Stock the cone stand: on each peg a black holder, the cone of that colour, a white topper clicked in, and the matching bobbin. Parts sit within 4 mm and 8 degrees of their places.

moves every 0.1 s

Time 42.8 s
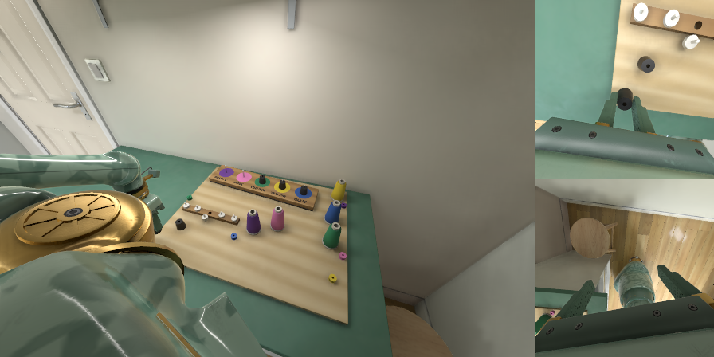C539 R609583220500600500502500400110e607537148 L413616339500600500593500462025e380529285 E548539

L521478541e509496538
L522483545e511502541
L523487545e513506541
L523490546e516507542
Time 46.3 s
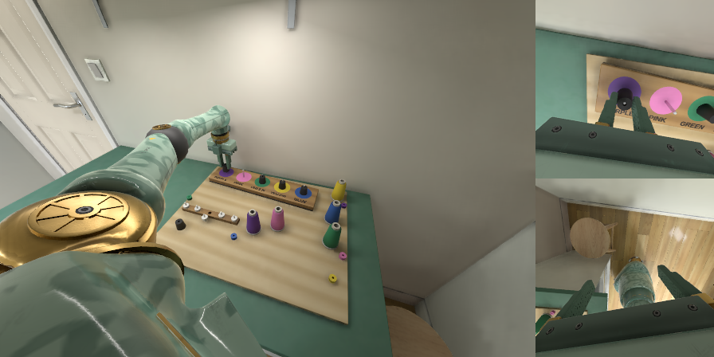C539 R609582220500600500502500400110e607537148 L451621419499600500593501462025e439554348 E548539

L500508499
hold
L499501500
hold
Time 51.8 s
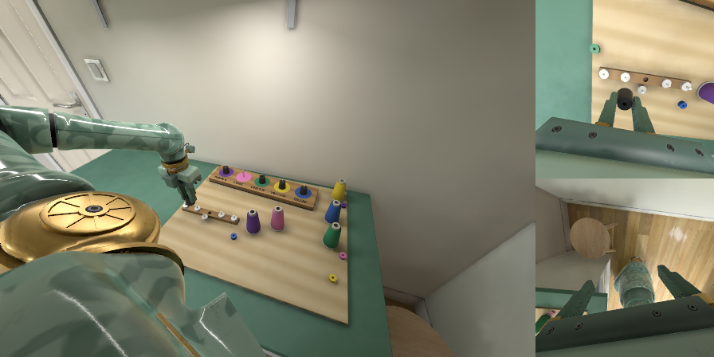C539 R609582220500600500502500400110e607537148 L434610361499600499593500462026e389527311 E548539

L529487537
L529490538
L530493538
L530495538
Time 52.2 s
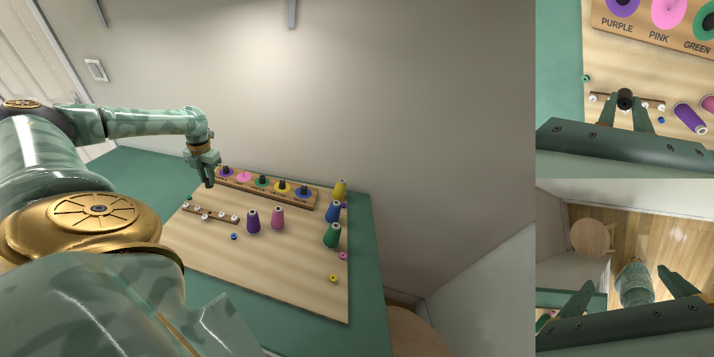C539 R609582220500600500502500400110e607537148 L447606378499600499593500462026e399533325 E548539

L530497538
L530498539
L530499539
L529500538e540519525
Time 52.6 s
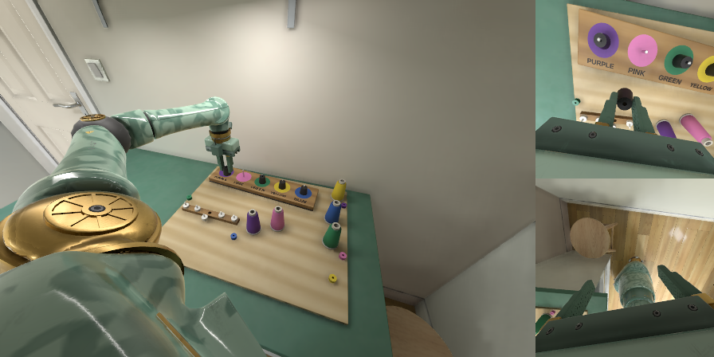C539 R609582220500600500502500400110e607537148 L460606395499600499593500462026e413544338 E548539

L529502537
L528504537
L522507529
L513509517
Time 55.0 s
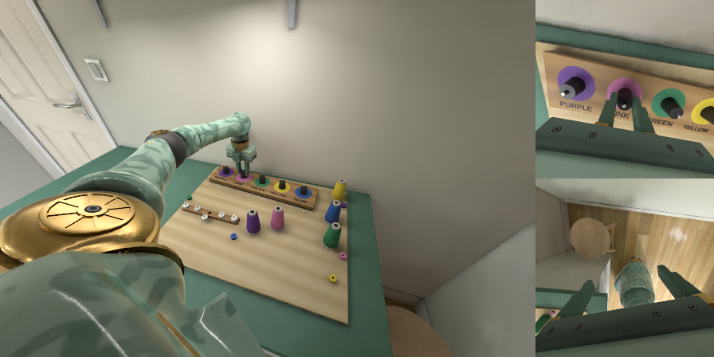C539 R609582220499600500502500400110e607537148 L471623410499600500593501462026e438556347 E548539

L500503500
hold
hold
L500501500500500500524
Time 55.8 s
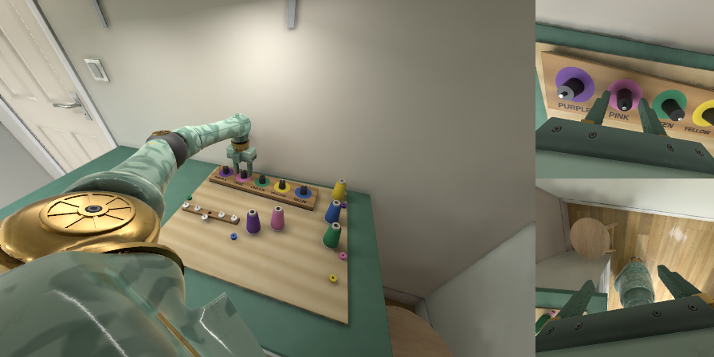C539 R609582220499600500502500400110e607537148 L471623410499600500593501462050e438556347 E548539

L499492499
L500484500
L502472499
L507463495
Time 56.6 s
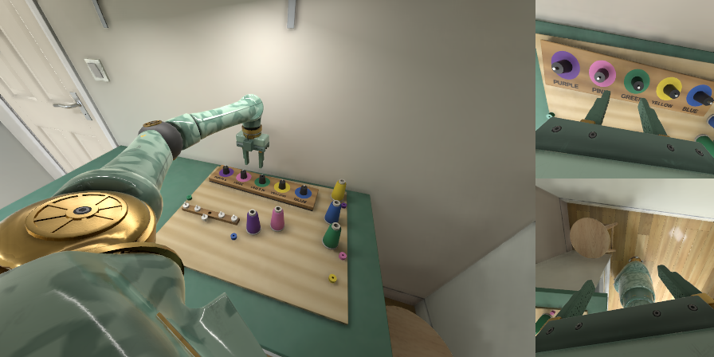C539 R609582220499600500502500400110e607537148 L486605401499600501593502463050e436551348 E548539

L541493472e513497504
L542495473
L542497473
L542498472
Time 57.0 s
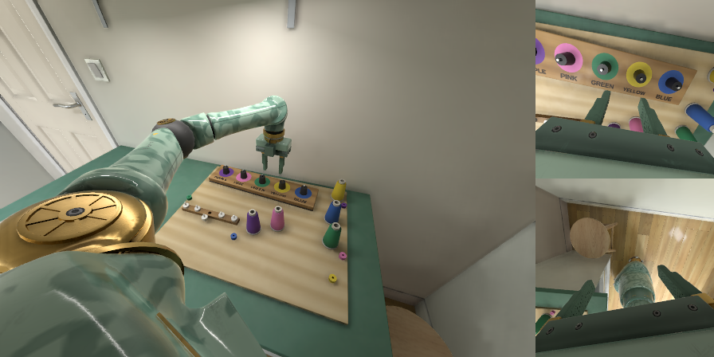C539 R609582220500600500502500400110e607537148 L504604389499600501593501463050e443550350 E548539

L541497473
L541498473
L542499472
L542499472
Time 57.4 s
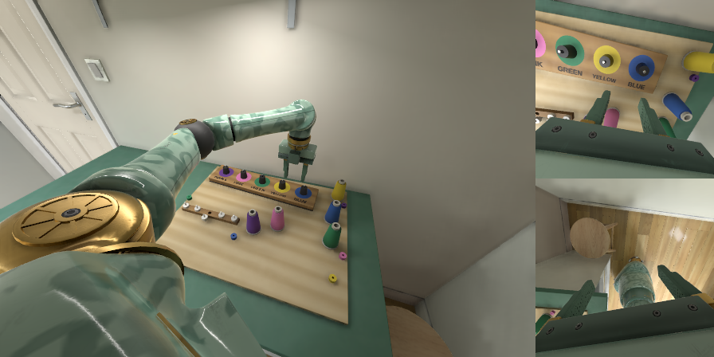C539 R609582220500600500502500400110e607537148 L523603377499600501593501463050e455551351 E548539

L541500472
L541500472
L542500473
L542502473
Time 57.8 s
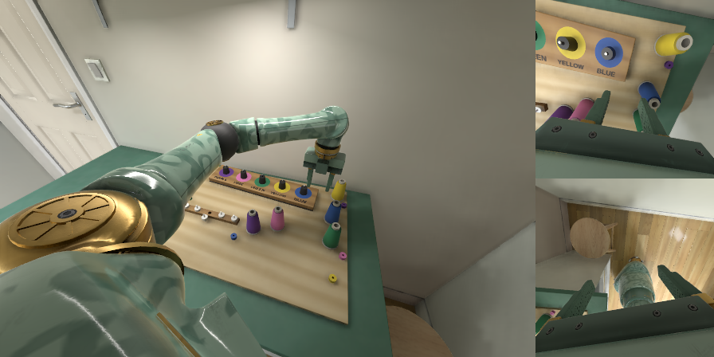C539 R609582220500600500502500400110e607537148 L541604365499600500593501463050e469551350 E548539

L540504474
L535506476
L521510485
L508512494
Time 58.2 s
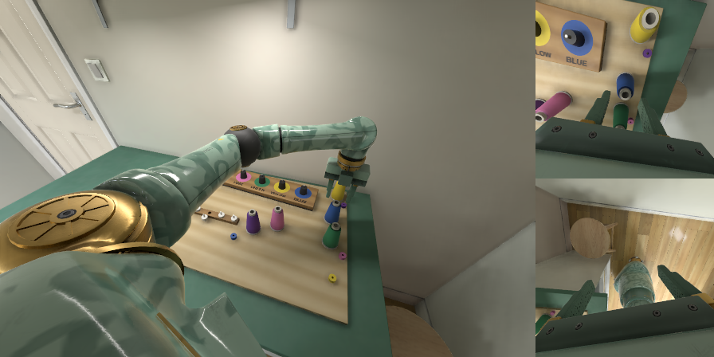C539 R609582220499600500502500400110e607537148 L553607357499600501593501462050e482553346 E548539

L501508499
hold
hold
hold
L499509500500500500493
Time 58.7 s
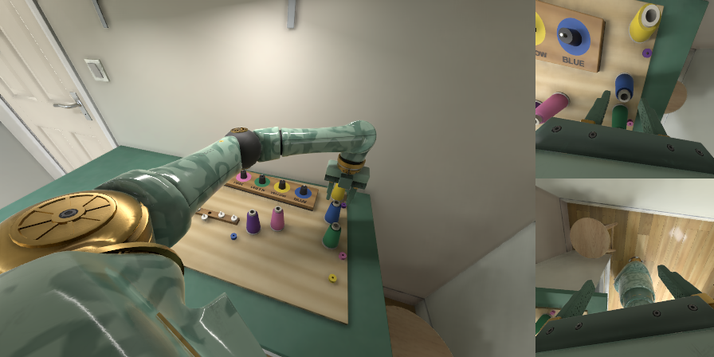C539 R609582220499600500502500400110e607537148 L554609357500600500593500463050e483554346 E548539

L498517500
L499520500
L499518500
L500511499
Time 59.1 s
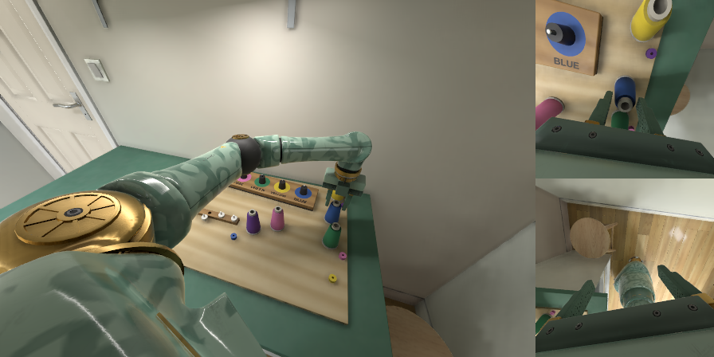C539 R609582220499600500502500400110e607537148 L553617357500600500593500462043e483558345 E548539

hold
L499500500
hold
hold
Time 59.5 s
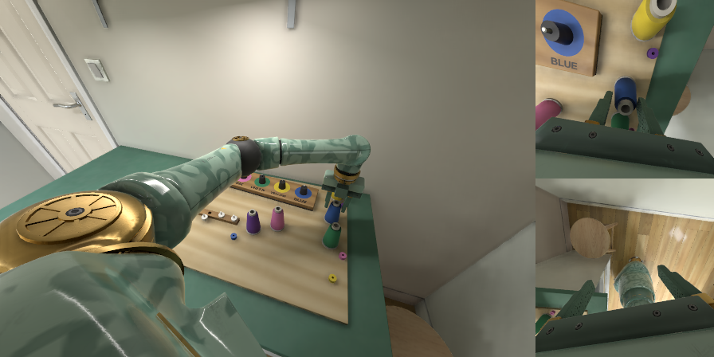C539 R609582220499600500502500400110e607537148 L553618357500600500593500462043e483559345 E548539

L500499500
L500499500500500500460
L500499500500500500460
L500499500500500500461
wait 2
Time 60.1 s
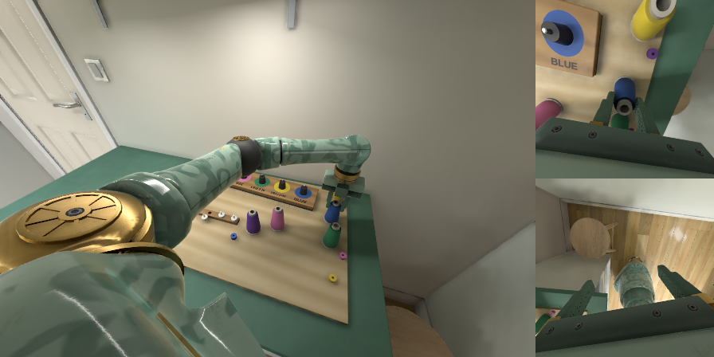C539 R609582220499600500502500400110e607537148 L553618357500600500593500462035e483559345 E548539

L499493499
L499484500
L496471505
L492461510
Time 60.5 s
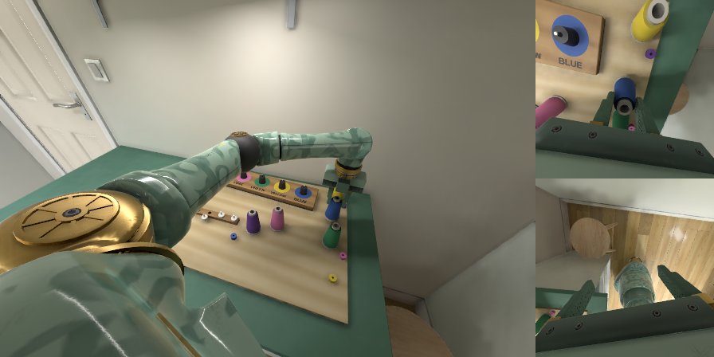C539 R609582220499600500502500400110e607537148 L553611358500600501593500463035e482555346 E548539

L483460521
L476467531
L470478539500500500500
L468488542
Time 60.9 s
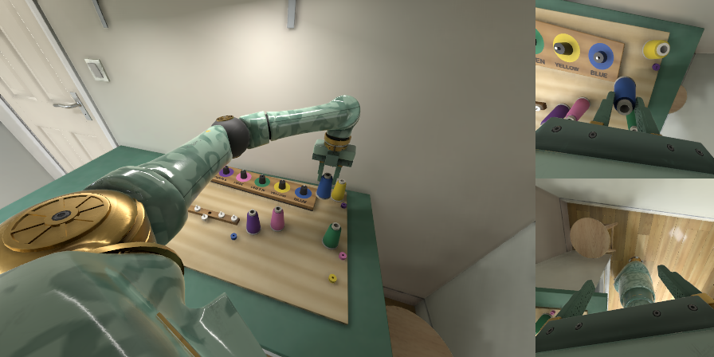C539 R609582220499600500502500400110e607537148 L543597370500600500593500462035e475548349 E548539

L469497541
L473504536
L484510522
L493512508
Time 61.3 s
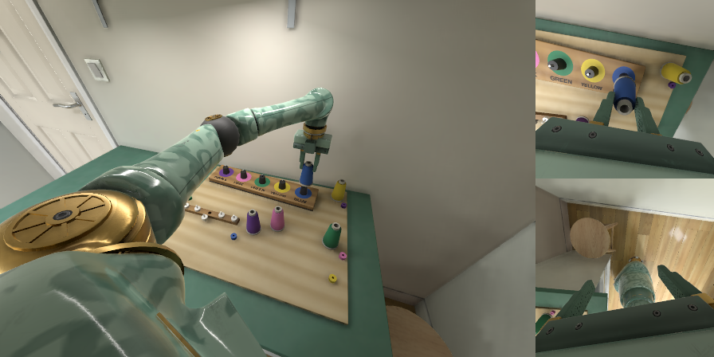C539 R609582220500600500502500400110e607537148 L532598385500600500593500463035e470548350 E548539

L499508501
L500502499
hold
hold
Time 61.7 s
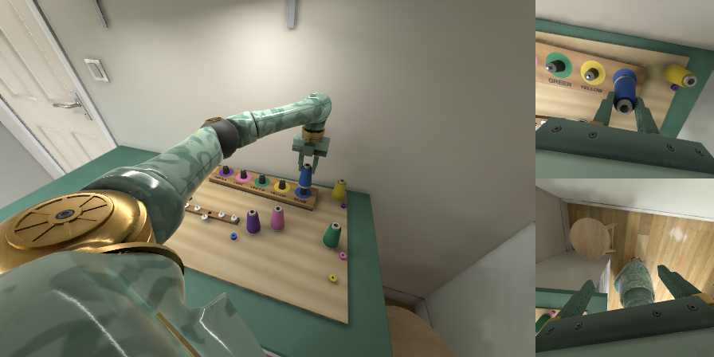C539 R609582220499600500502500400110e607537148 L532601385499600501593501462035e470549350 E548539

hold
L500501499
L500503499
L500505500500500501500
L500508500
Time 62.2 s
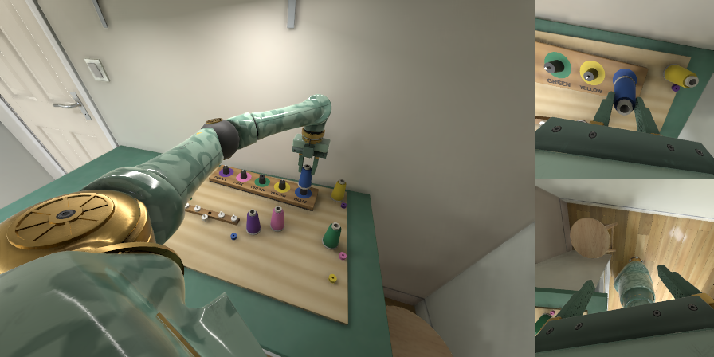C539 R609582220500600500502500400110e607537148 L532602385499600501593501462035e470550350 E548539

L500514500
L500518500
L500517500
L500513499
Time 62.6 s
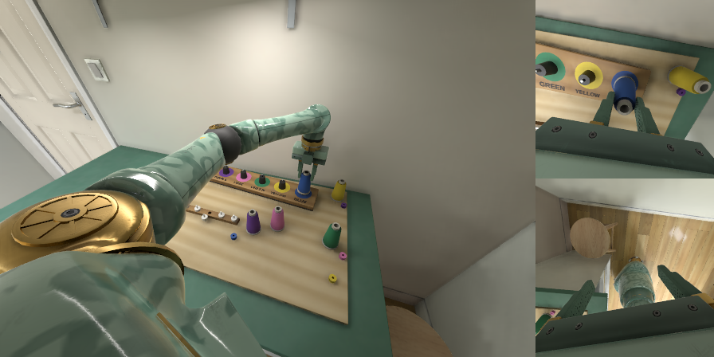C539 R609582220499600500502500400110e607537148 L532609385499600501593502462035e471553349 E548539

L499509499
L500505499
L500501500
hold
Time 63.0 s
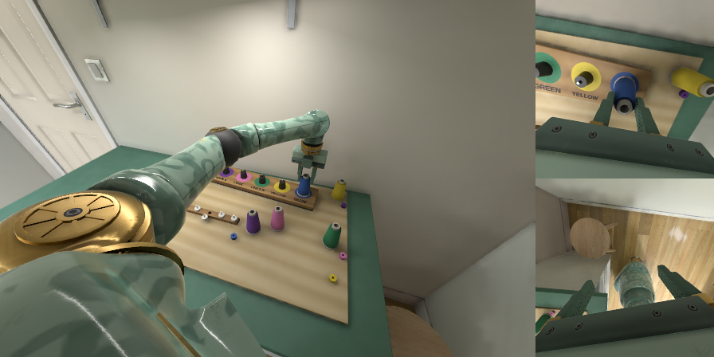C539 R609582220500600500502500400110e607537148 L532612385499600501593502462035e471555349 E548539

hold
L499500500500500500514
hold
hold
hold
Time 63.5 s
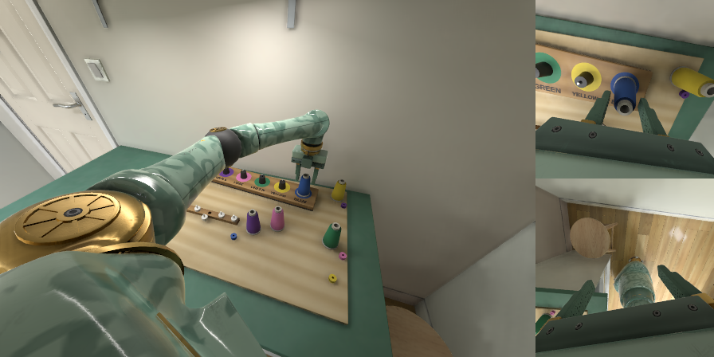C539 R609582220499600500502500400110e607537148 L532612385499600501593502462049e471555349 E548539

L500496499
L500489499
L502478500
L505466500502500499500
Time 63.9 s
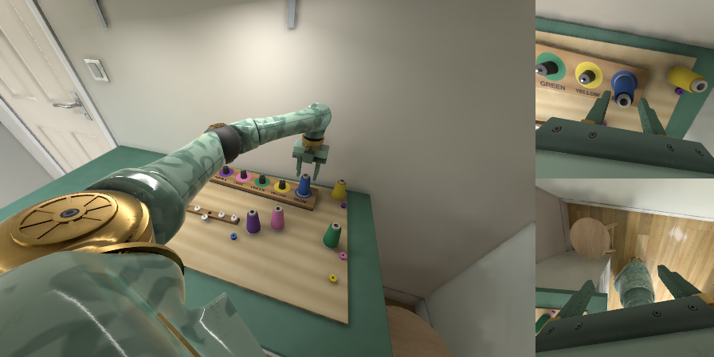C539 R609582220499600500502500400110e607537148 L533605385499600501593502463049e471553349 E548539

L517468499505500498500
L536483498507500497500
L550497498508500496500
L555503498510500496500
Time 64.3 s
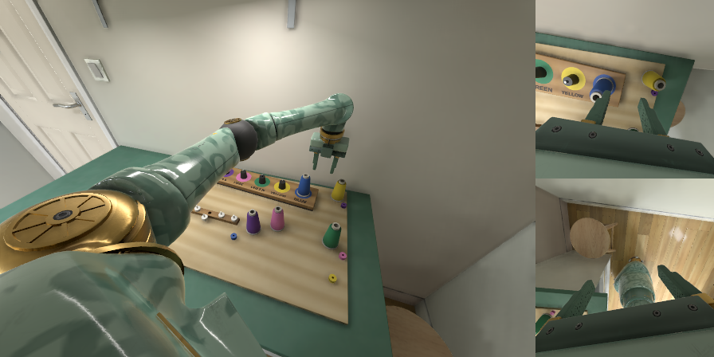C539 R609582220500600500502500400110e607537148 L549599385504599512593501463049e481549347 E548539

L551508498510500496500
L545515499509500496500
L532519499508500496500
L516518500
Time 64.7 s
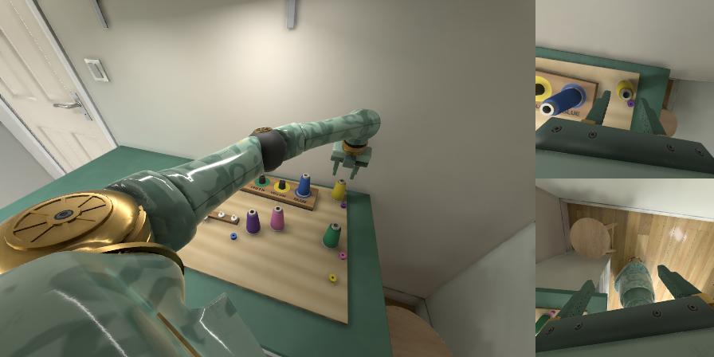C539 R609582220499600500502500400110e607537148 L566605384508597523593501463049e497551339 E548539

L504513501
hold
hold
hold
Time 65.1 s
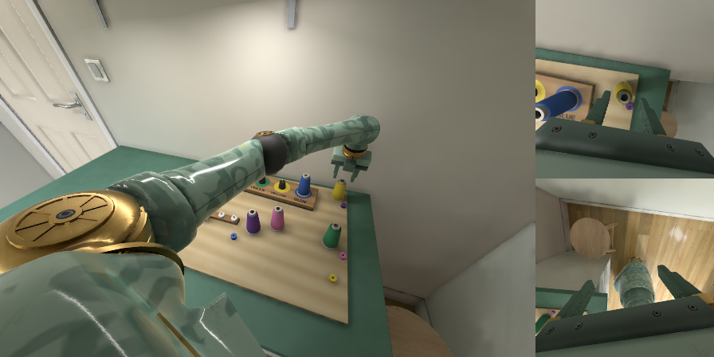C539 R609582220499600500502500400110e607537148 L567608385509597524593501462049e498553338 E548539

L498509500500500500494
L498518500
L498521500
L499519499
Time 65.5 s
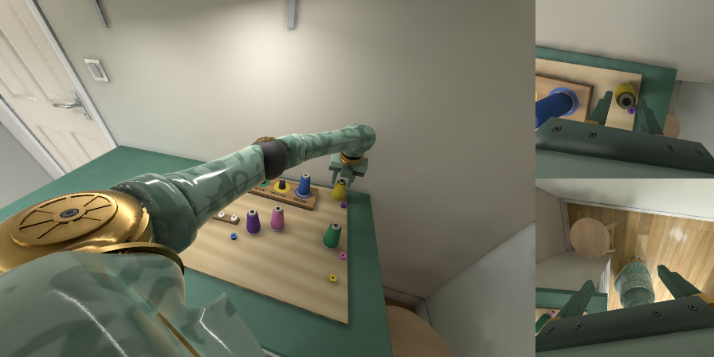C539 R609582220499600500502500400110e607537148 L566615385509597524593501462043e498556338 E548539

L500511499
hold
hold
hold
L499499500500500500460
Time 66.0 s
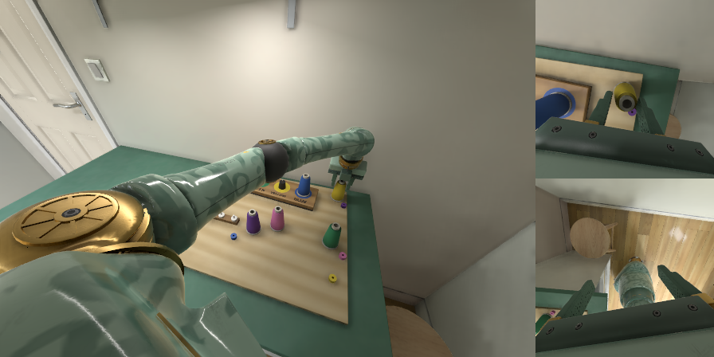C539 R609582220499600500502500400110e607537148 L566617385509597524593501462043e498557337 E548539

L499499500500500500460
L499500500500500500465
hold
L500496500
L500490500
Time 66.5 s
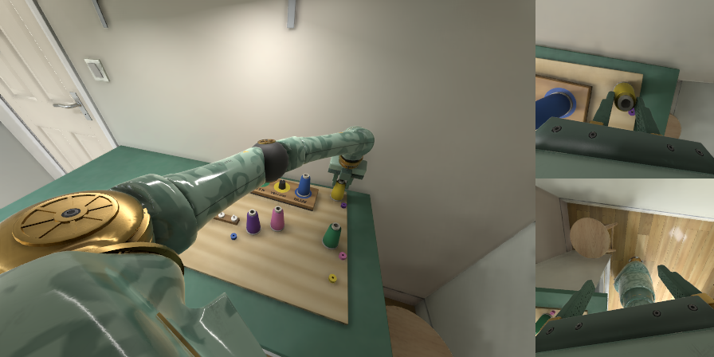C539 R609582220499600500502500400110e607537148 L566616385509597524593501462035e498557337 E548539

L498477500
L495464500
L489456501
L481455503e477479515
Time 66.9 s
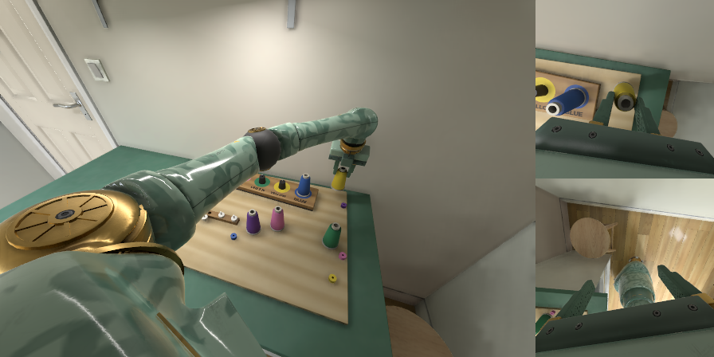C539 R609582220499600500502500400110e607537148 L563601385509597524593500462035e494552341 E548539

L471458505
L463465506
L456474507
L452483508
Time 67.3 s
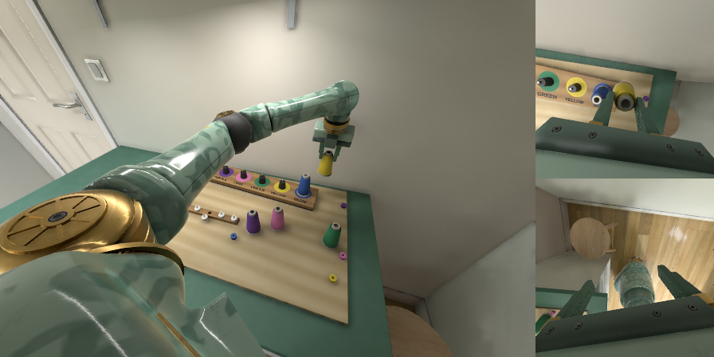C539 R609582220499600500502500400110e607537148 L546587388509597524593500462035e478545348 E548539

L450490508
L449495508
L448501509
L449508508
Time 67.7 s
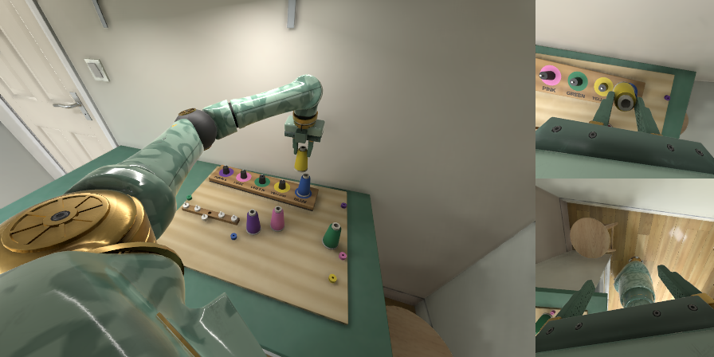C539 R609582220499600500502500400110e607537148 L525586391509597524593500463035e457545351 E548539

L455517507
L466527505500500500500
L479529504
L491523502
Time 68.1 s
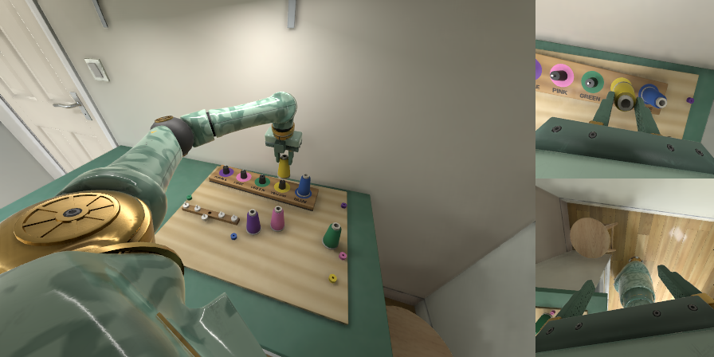C539 R609582220499600500502500400110e607537148 L512597393509597524593501462035e443549350 E548539

L497514500
hold
hold
hold
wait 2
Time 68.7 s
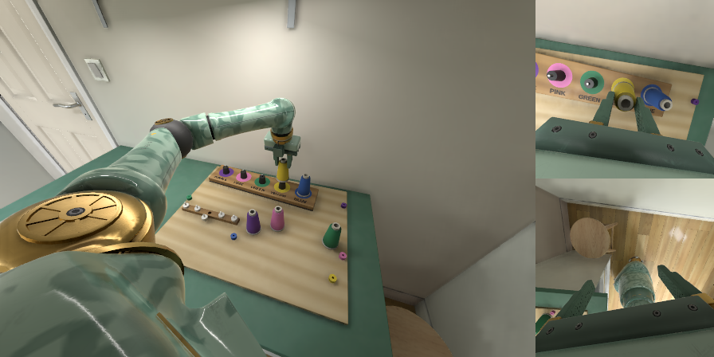C539 R609582220500600500502500400110e607537148 L512600393509597524593501462035e442550349 E548539

L500501500
L500503499500500501500
L500506499
L500509500
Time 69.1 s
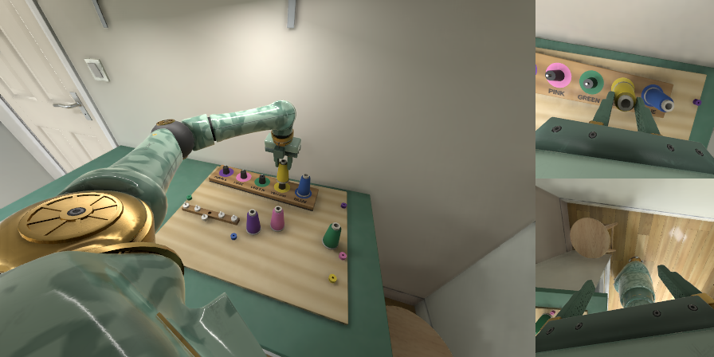C539 R609582220499600500502500400110e607537148 L512601393508597524593501462035e443551349 E548539

L500514500
L499517500
L499516500
L500514499
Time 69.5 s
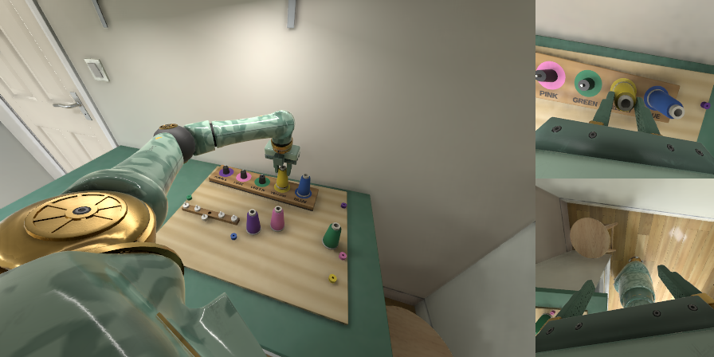C539 R609582220499600500502500400110e607537148 L512609393508597524593501462035e443553349 E548539

L500509499
L500505500
L500501500
hold
hold
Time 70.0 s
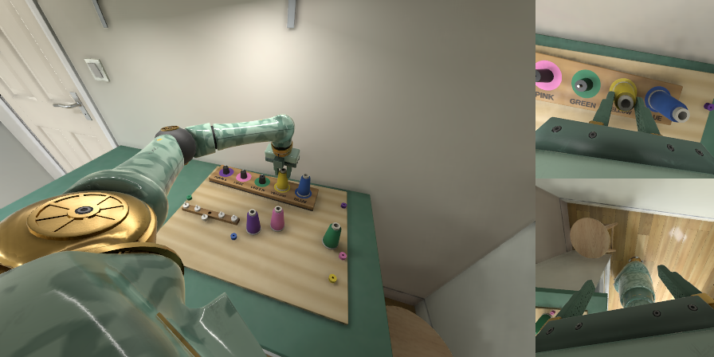C539 R609582220500600500502500400110e607537148 L512611393508597524593501462035e443554349 E548539

L499500500500500500514
hold
hold
L500499499
L500498499
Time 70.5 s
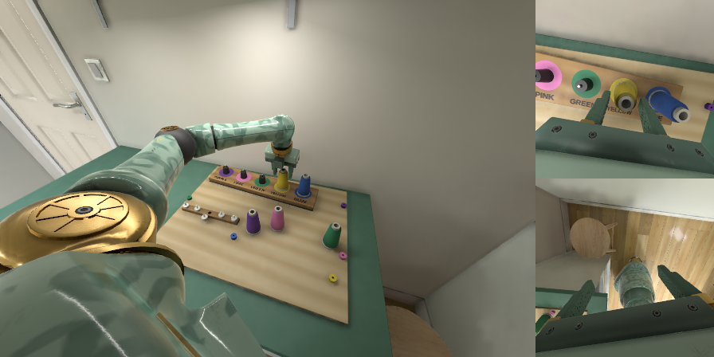C539 R609582220499600500502500400110e607537148 L512611393508597524593502462049e443554349 E548539

L500492500
L500485499
L502474495
L506468488498500501500
